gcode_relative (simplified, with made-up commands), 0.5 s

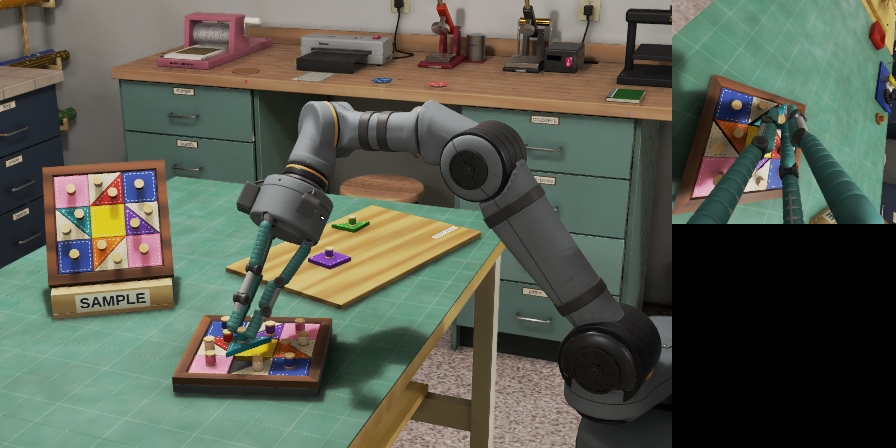R 579 269 76, 15 67 -73, 15 71 68, 16. Camera 7 1317 641, 36 -87 -34, -93 -38 -2

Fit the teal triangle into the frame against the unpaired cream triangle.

G91 G1 X-0.7 Y-0.2 Z-13.5 A0.0 B0.0 C-0.2 S0.3
